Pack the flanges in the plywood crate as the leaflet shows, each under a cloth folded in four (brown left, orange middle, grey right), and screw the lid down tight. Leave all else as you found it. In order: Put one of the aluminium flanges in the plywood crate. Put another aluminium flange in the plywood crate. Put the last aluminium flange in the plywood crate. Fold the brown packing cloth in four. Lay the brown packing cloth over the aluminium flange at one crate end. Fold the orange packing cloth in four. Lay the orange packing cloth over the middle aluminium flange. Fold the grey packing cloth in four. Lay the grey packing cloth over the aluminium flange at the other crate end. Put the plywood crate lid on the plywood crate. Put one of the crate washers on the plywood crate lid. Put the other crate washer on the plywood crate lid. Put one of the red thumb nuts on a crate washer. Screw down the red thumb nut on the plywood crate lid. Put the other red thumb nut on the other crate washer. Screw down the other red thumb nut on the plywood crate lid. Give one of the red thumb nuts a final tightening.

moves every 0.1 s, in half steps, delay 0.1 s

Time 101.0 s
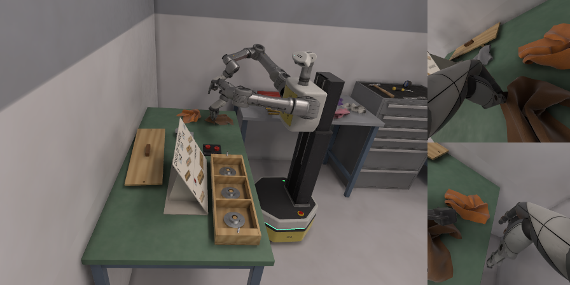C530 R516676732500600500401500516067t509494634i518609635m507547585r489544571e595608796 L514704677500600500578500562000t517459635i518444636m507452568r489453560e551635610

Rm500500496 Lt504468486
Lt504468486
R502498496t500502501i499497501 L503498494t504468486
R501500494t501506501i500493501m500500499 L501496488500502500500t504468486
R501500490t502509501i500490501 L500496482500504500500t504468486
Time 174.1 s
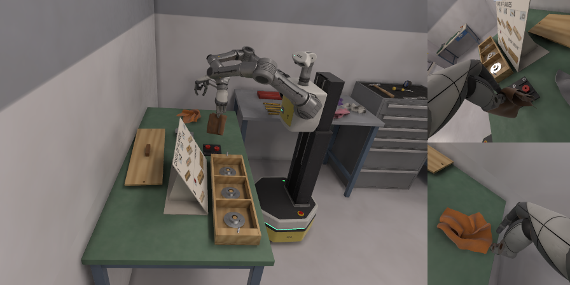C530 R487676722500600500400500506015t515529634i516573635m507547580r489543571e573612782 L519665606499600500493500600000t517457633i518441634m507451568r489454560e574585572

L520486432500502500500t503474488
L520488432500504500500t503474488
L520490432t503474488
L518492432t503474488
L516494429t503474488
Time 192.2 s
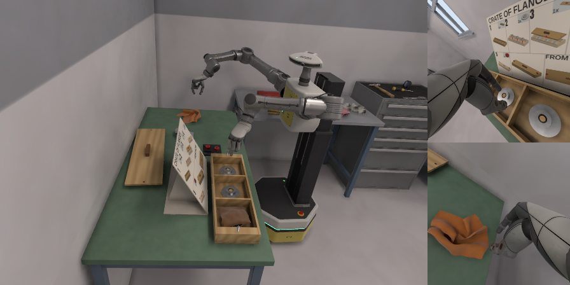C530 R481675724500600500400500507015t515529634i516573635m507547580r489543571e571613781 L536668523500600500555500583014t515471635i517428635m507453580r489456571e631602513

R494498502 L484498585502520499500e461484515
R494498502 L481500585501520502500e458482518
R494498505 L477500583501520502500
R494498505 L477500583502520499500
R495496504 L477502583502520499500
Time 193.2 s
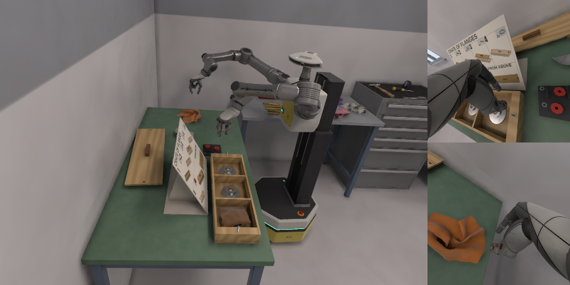C530 R476674726501600500400501508015t515529634i516573635m507547580r489543571e569614780 L523670568500600500582500557014t515471635i517428635m507453580r489456571e607594526

R494498505 L477502581501520502500e448492537
R495496504 L477502581503520500500e449492539
R495496504 L478502582503520500500
R494496502500502500500 L478502582501520502500
R494498502 L477502583501520502500
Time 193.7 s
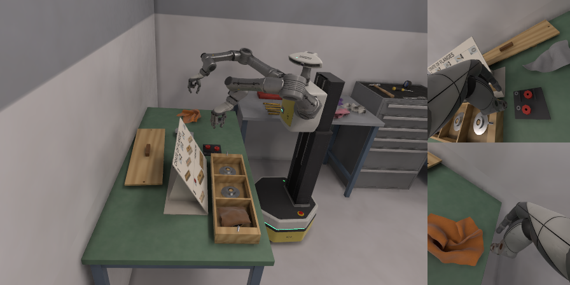C530 R474674727501600500400501509015t515529634i516573635m507547580r489543571e568615779 L517671590501600500591499541014t515471635i517428635m507453580r489456571e593592537

R494498502 L477502581501520502500
R494498502 L478502582501520502500
R494496502 L478502582501520502500e452502552
R495496504 L478502582501520502500e455502555
R495496504 L477502581501520502500e456506553
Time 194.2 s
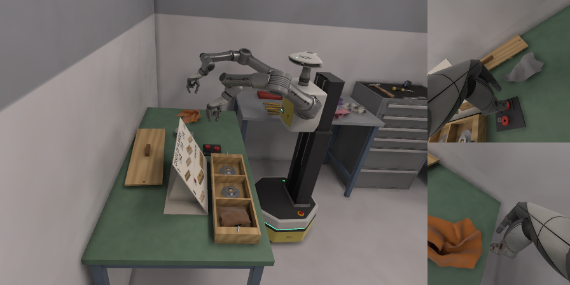C530 R472674728501600500400501509015t515529634i516573635m507547580r489543571e567615778 L510672613501600500597499523014t515471635i517428635m507453580r489456571e581591550

R494498502 L476504579501520502500
R496498501 L471506577501518502500
R496498501 L468512573501516502500
R494496502 L465518570501512502500
R494496502 L461522568501508502500
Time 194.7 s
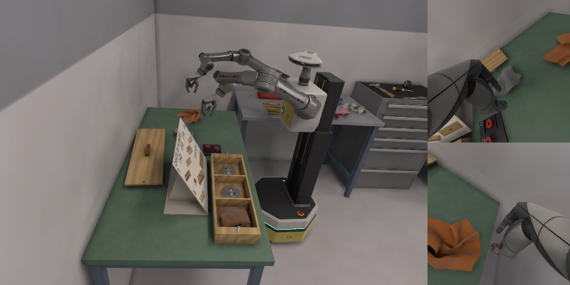C530 R470674730501600500400501509015t515529634i516573635m507547580r489543571e566616777 L501675634501600500600499508014t515471635i517428635m507453580r489456571e570595565

R494496502500502503500 L457524566501508502500
R494496502 L455526565501508502500
R496496501500500500500 L454526563501508502500
R496496501 L454526563501508502500
R496498501 L455526565503508503500
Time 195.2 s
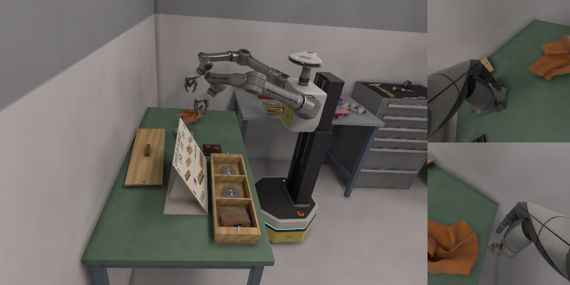C530 R468674731500600500400500510015t515529634i516573635m507547580r489543571e566616777 L489682653502600500600498500014t515471635i517428635m507453580r489456571e559605582

R496498501 L455526565501508504500
R496496501500502500500 L454526563500508503500
R494496502 L454526563501508502500
R493496501 L454526563503508503500
R494496500 L459532559501508504500
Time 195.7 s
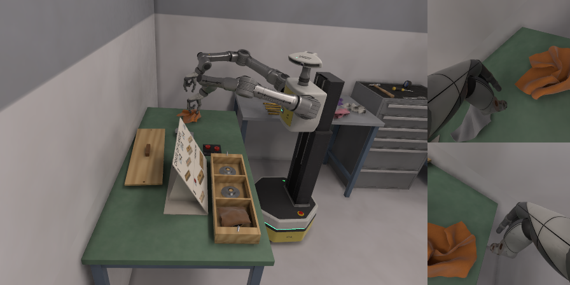C530 R465674732501600500401501510015t515529634i516573635m507547580r489543571e565617776 L476690671502600500600498492014t515471635i517428635m507453580r489456571e553619601

R496496501 L464536550500506503500
R497496503 L473542533
R497498500 L483544517
R499496498 L492538507
L496526501
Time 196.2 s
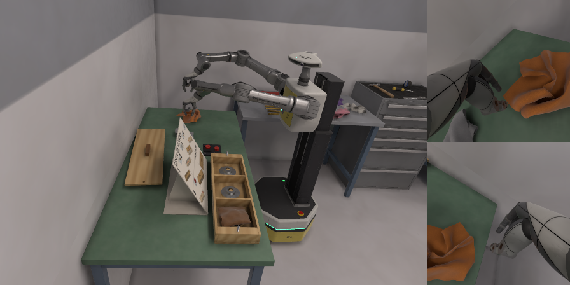C530 R464674732501600500401501510015t515529634i516573635m507547580r489543571e564617775 L469701680501600500599499490014t515471635i517428635m507453580r489456571e552631614

L499510498
L503500497501500502500
hold
L503498497
E497500
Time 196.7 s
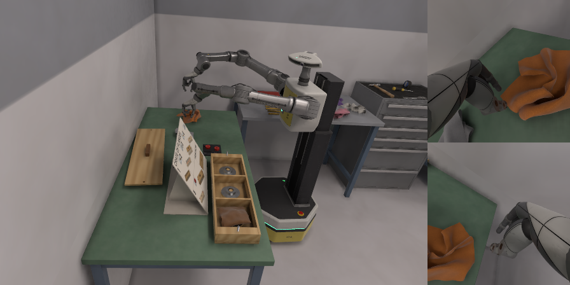C530 R464673732501600500401501511015t515529634i516573635m507547580r489543571e564617775 L469702680501600500599499490014t515471635i517428635m507453580r489456571e552632614

E478501
E446502
E411503
E385504
E374505
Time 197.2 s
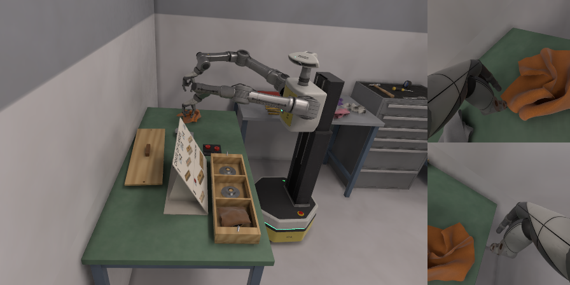C530 R464674732501600500401501511015t515529634i516573635m507547580r489543571e564617775 L469702680501600500599499490014t515471635i517428635m507453580r489456571e552632614

E380505
E403504
E439503
hold
R502498498
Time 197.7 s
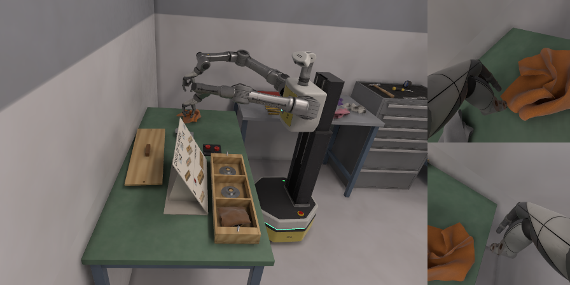C530 R464674732501600500401501511015t515529634i516573635m507547580r489543571e564617775 L469702680501600500599499490014t515471635i517428635m507453580r489456571e552632614

hold
hold
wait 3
L502500498500498500500
L502504498500496500500
L502506498500494500500
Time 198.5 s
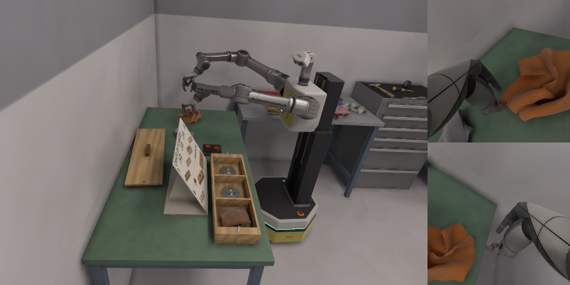C530 R464674732501600500401501510015t515529634i516573635m507547580r489543571e564617775 L469703680501600500600499491014t515471635i517428635m507453580r489456571e552633615

L502506500500492500500
L502506500500492500500
L500508498500492500500
L502508498500492500500
L502508500500492500500
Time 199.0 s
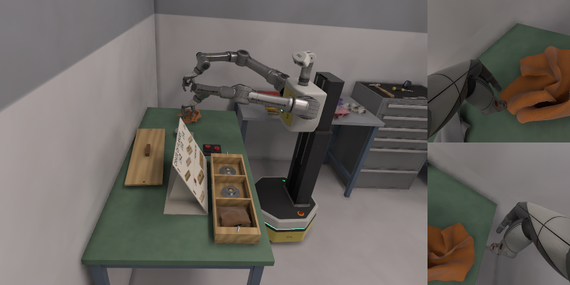C530 R464674732501600500401501511015t515529634i516573635m507547580r489543571e564617775 L468706680501600500600499499014t515471635i517428635m507453580r489456571e553635618

L500508500500492500500
L502508498500492500500
L502508498500492500500
L502508498500492500500
L502508498
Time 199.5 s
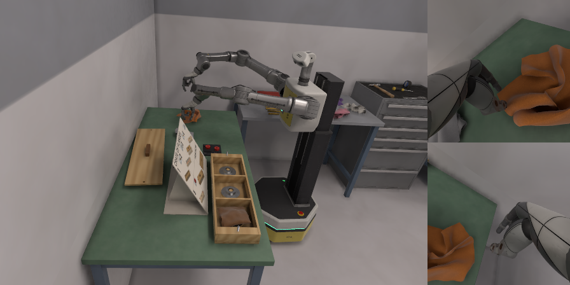C530 R464674732501600500401501511015t515529634i516573635m507547580r489543571e564617775 L468708681502600501600498506014t515471635i517428635m507453580r489456571e553637622

L502506498
L504504498
hold
hold
L504498498
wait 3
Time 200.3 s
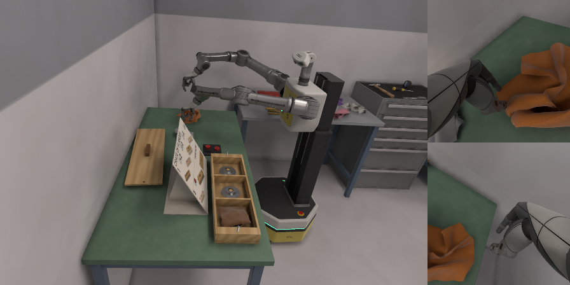C530 R464674732501600500401501510015t515529634i516573635m507547580r489543571e564617775 L467710681502600500600498507014t515471635i517428635m507453580r489456571e553638622

L504496494
L506496492
hold
hold
hold
L504500498500498500500
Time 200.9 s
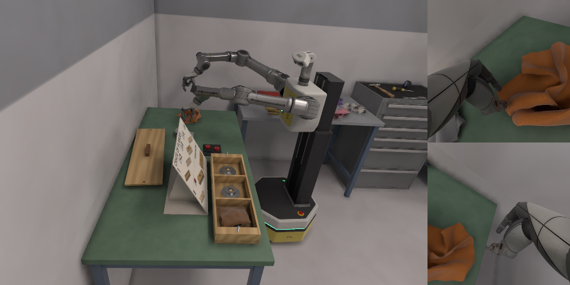C530 R464674732501600500401501510015t515529634i516573635m507547580r489543571e564617775 L468710680502600500600498507014t515471635i517428635m507453580r489456571e553637621

L502502498
L502504500
L504506500
L504506500
L504506500500500500500
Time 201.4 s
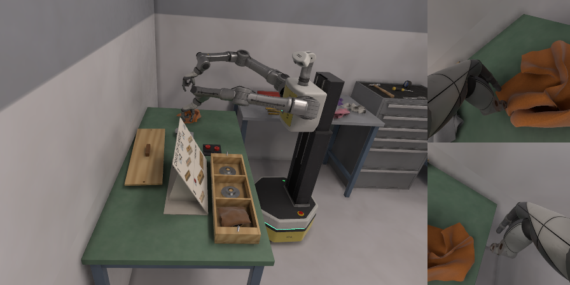C530 R464674732501600500401501511015t515529634i516573635m507547580r489543571e564617775 L467712681502600500600498507014t515471635i517428635m507453580r489456571e553639622

L504504500
L502502498
Li499500500
hold
Li499499500
hold
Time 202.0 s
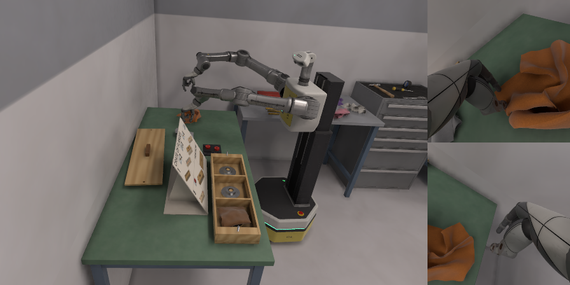C530 R464673732501600500401501511015t515529634i516573635m507547580r489543571e564617775 L467712681501600500600499507013t515471635i516430635m507453580r489456571e554640623

Li500498501
L504502496
L504504496
Li499497500
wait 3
Lt501497500i500499501
Lt501494500i500503501
Lt501494500
Lt501494500i501505500
Lt501495500i501507500
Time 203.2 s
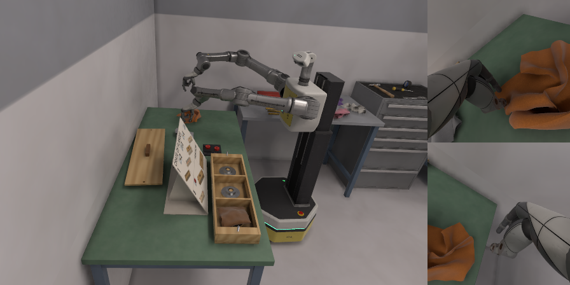C530 R464674732501600500401501510015t515529634i516573635m507547580r489543571e564617775 L467712681501600500600499508006t516465635i516432636m507453580r489456571e554640623

Lt501495500i501507500
Lt501495500i501506500
Lt501495500i501507500
Lt501495500i501507500
Lt501494500i501508499
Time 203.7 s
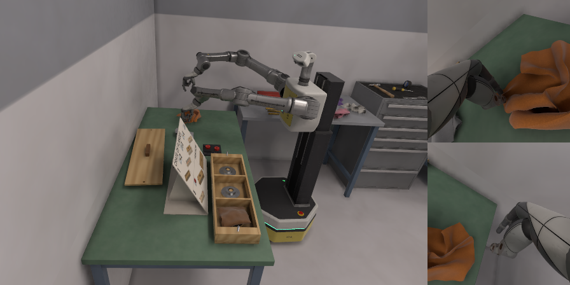C530 R464674732501600500401501510015t515529634i516573635m507547580r489543571e564617775 L467712681501600500600499508000t517460635i518440637m507453580r489456571e554640623

Lt501492499i500504499
Lt501490497i501511497
Lt503479492i504522492m500500497r500500497
Lt504469486i506532485
Lt504467485i507534484m500500496r500500497
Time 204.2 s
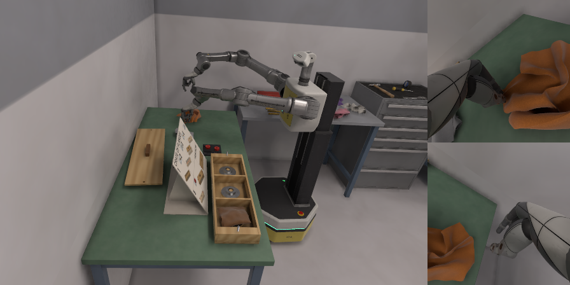C530 R464674732501600500401501511015t515529634i516573635m507547580r489543571e564617775 L467712681501600500600499508000t517458635i517442636m507453578r489456569e554640623

L506506496t504468486m500500497r500500497
Lt504468486m500500497r500500497
L506504496t504468485m500500497r500500497
Lt504468485m500500497r500500497
Lt504468485m500500497r500499497
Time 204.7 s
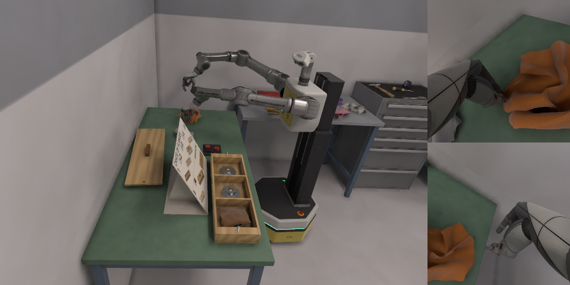C530 R464674732501600500401501511015t515529634i516573635m507547580r489543571e564617775 L467712681502600500600498507000t517458635i518442636m507453573r489456565e554640623

Lt504468485m500500497r500499497
Lt504468486m500500497r500499497
Lt504468486m500500497r500499498
Lt504468486m500499498
Lt504468485m500499498r500498499
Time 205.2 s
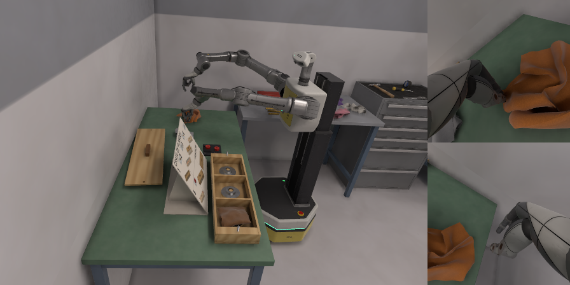C530 R464674732501600500401501510015t515529634i516573635m507547580r489543571e564617775 L467712681502600500600498507000t517458635i518442636m507452568r489454560e554640623

Lt504468485m500499499
Lt504468485
Lt504468486
Lt504468486
Lt504468486
Lt504468485
L504498498t504468485
L504496498t504468485
L504496496t504468486
L506488496498500498500t504468486
L506478496t504468486
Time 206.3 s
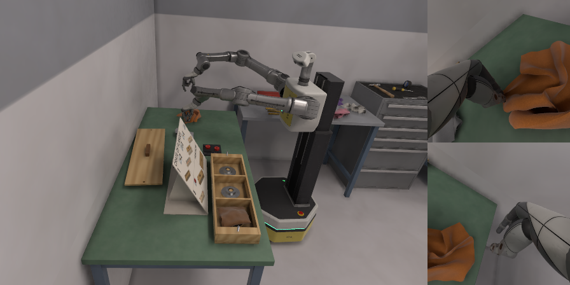C530 R464674732501600500401501510015t515529634i516573635m507547580r489543571e564617775 L467711681502600500600498507000t517458635i518442636m507452568r489453560e554639623

L504474496t504468486
L504474496t504468485
L504480498t504468485
L504486498t504468485
Lt504468486
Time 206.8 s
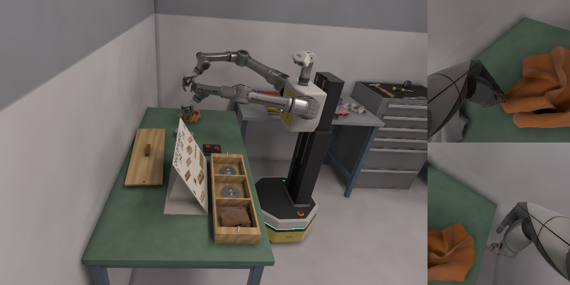C530 R464674732501600500401501510015t515529634i516573635m507547580r489543571e564617775 L467706681503600499600497508000t517458635i518442636m507452568r489453560e554636623

Lt504468486
Lt504468486
Lt504468485
Lt504468485
Lt504468485
Lt504468486
Lt504468486
Lt504468486
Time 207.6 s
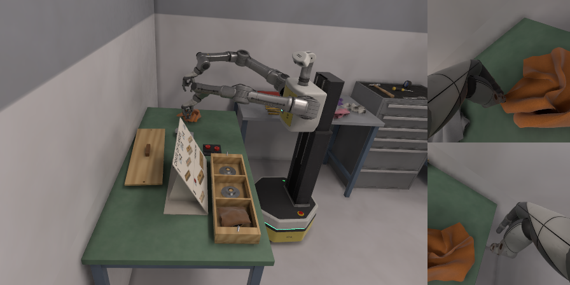C530 R464674732501600500401501510015t515529634i516573635m507547580r489543571e564617775 L468705681503600499600497508000t517458635i518442636m507452568r489453560e554636623

Lt504468485
Lt504468485
Lt504468485
Lt504468486
Lt504468486
Lt504468486
Lt504468485
Lt504468485
Lt504468485
Lt504468486
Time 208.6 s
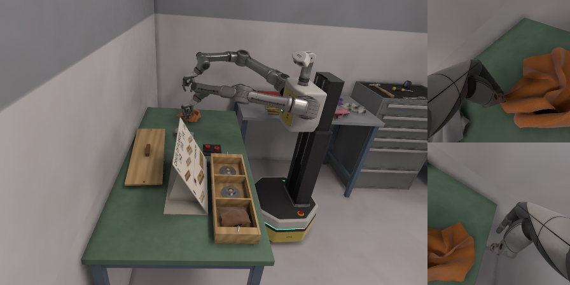C530 R464674732501600500401501511015t515529634i516573635m507547580r489543571e564617775 L468705681503600499600497508000t517458635i518442636m507452568r489453560e554636623

Lt504468486
Lt504468486
Lt504468485
Lt504468485
Lt504468485
Lt504468486
R502498496t500501500 L504496496t504468486
R502498494t500505499i500496499 L506496492t504468486
R501500490500498500500t500501500i500499500 L511496487t504468485
R501502484t500504499i500497499 L513496481t504468485
R499506482500496500500t500498500i500501500 L514494475t504468485
R497506478500494502500 L518494469t504468486
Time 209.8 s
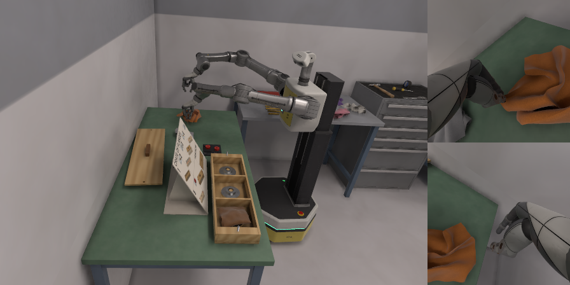C530 R463674730501600500400501509011t516532634i517571635m507547580r489543571e562618774 L469705678503600499600497508000t517458635i518442636m507452568r489453560e553633617

R498508476500494502500 L520492465500502502500t504468486
R498508474502494500500 L520492465t504468485
R498508474502494500500 L520494465t504468485
R496508474500494500500 L520494465t504468485
R496510474500494500500 L520494465t504468486
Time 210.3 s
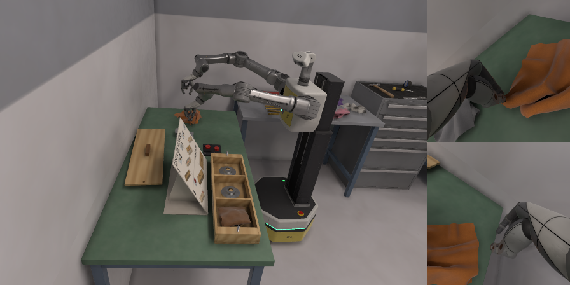C530 R462677724500600500400500504013t515530634i517572635m507547580r489543571e560619771 L473704669501600499600499507000t517458635i518442636m507452568r489453560e552626605

R498510474500494502500 L520492465502502500500t504468486
R498508474500494502500 L520494465t504468485
R498508474 L520494465500500500500t504468485
R496508474500494500500 L520494465t504468485
R496508474500494500500 L518494465500500500500t504468486
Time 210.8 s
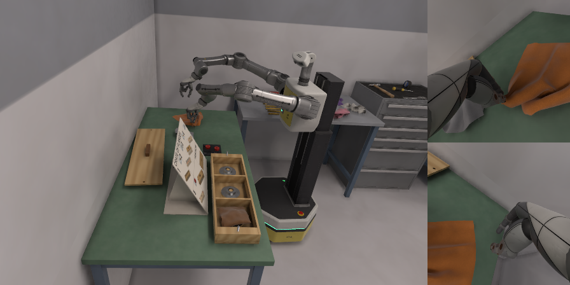C530 R460680717500600500400500499013t515530634i517572635m507547580r489543571e556621767 L478703660500600500600500506000t517458635i518442636m507452568r489453560e553621595

R498508474500494502500 L518494467t504468486
R497506478500496502500 L518494471t504468485
R499504484500496500500 L516494475t504468485
R501504486 L511496483500502500500t504468485
R501502490500498500500 L507496488t504468486
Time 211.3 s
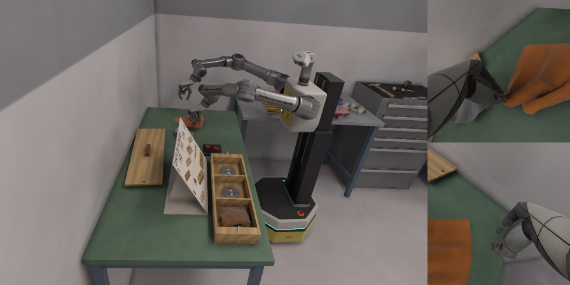C530 R458683712500600500400500494013t515530634i517572635m507547580r489543571e554623764 L482702653500600500600500506000t517458635i518442636m507452568r489453560e554617587

Lt504468486
L502498496t504468486
Lt504468485
Lt504468485
Lt504468485
Lt504468486
Lt504468486
Lt504468486
Lt504468485
Lt504468485
Lt504468486
Lt504468486
Lt504468486
Lt504468486
Lt504468486
L502498498t504468485
Lt504468485
Lt504468486
Lt504468486
